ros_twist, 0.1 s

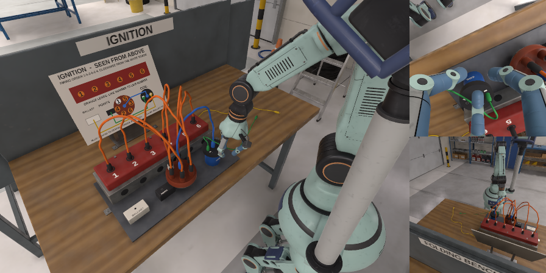R 295 85 1018, 8 12 -99, 89 43 13, 33, tips 0 -25 147, 21 12 147, -21 12 147. Base. Camera 32 579 1621, 43 -58 -69, -80 -60 1

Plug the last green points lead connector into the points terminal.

twist: {linear: {x: -0.020, y: -0.156, z: 0.003}, angular: {x: -0.09, y: 0.01, z: 0.68}}
gripper: {position: 0.034}
thumb: {thumb_x: 0.000, thumb_y: 0.000, thumb_z: 0.000}
index: {index_x: 0.000, index_y: 0.000, index_z: 0.000}
middle: {middle_x: 0.000, middle_y: 0.000, middle_z: 0.000}
cmd_vel: {linear: {x: 0.000, y: 0.000}, angular: {z: 0.00}}
